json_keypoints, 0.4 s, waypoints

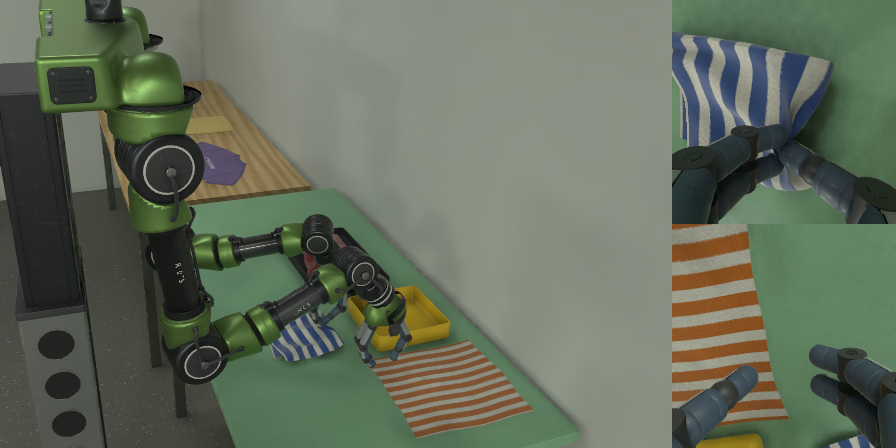R 519 -173 108, 0 0 -100, -100 6 0, 36, tips 0 -27 146, 12 26 147, -12 26 147. L 470 71 56, -23 0 -97, 97 1 -23, 0, tips 0 5 143, 12 -7 145, -12 -7 145. Base. Camera -27 -1323 1014, 32 85 -43, 94 -34 3
{"right": {"points": [519.2, -172.8, 227.8, 547.3, -174.6, 107.9, 491.6, -171.5, 107.8], "thumb": [0.0, -27.1, 145.7], "index": [11.5, 25.9, 146.9], "middle": [-11.5, 25.8, 146.8]}, "left": {"points": [497.3, 71.4, 173.2, 479.4, 71.2, 54.1, 460.0, 70.9, 58.7], "thumb": [0.0, 5.2, 142.9], "index": [11.5, -6.9, 144.9], "middle": [-11.5, -6.7, 145.0]}, "base": [0.0, 0.0, 0.000]}

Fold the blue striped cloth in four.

{"right": {"points": [519.3, -172.8, 227.8, 547.4, -174.5, 107.8, 491.5, -171.4, 107.7], "thumb": [0.0, -26.7, 145.7], "index": [11.5, 25.2, 146.8], "middle": [-11.5, 25.9, 146.8]}, "left": {"points": [507.1, 71.0, 168.4, 487.8, 71.3, 49.6, 468.4, 71.0, 54.4], "thumb": [0.0, -4.3, 138.5], "index": [11.5, 1.0, 141.8], "middle": [-11.5, 1.6, 141.3]}, "base": [0.0, 0.1, 0.000]}
